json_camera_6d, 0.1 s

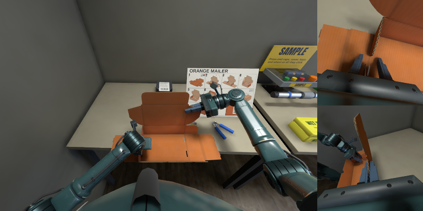R 136 21 594, -93 26 25, 2 -66 75, 3. L -87 202 636, 0 36 93, 100 -1 0, 41. Base. Head -4 43. Camera 610, 0 -73 -68
{"right": {"position": [0.136, 0.021, 0.594], "rotation": [-0.360, -0.701, -0.615, 0.016, -0.664, 0.748], "gripper": 0.003}, "left": {"position": [-0.087, 0.202, 0.636], "rotation": [-0.009, -0.932, 0.362, 1.000, -0.008, 0.004], "gripper": 0.041}, "base": [0.000, 0.000, 0.000], "head": [-0.070, 0.750]}

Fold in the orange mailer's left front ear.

{"right": {"position": [0.136, 0.030, 0.599], "rotation": [-0.365, -0.715, -0.596, 0.015, -0.645, 0.764], "gripper": 0.003}, "left": {"position": [-0.086, 0.199, 0.659], "rotation": [-0.005, -0.942, 0.335, 1.000, -0.003, 0.005], "gripper": 0.038}, "base": [0.000, 0.000, 0.000], "head": [-0.070, 0.750]}
